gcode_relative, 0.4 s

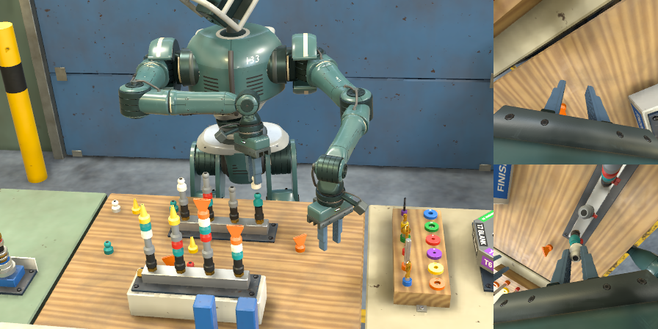R 424 73 166, 22 5 -97, -78 -59 -21, 18. L 628 266 106, 0 -1 -100, 67 -74 1, 36. Base. Camera 2057 207 1179, -86 -8 -51, -6 100 -6

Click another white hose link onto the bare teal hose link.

T1 G91 G1 X1.9 Y0.0 Z-2.8 A0.0 B0.0 C0.0 S7.8
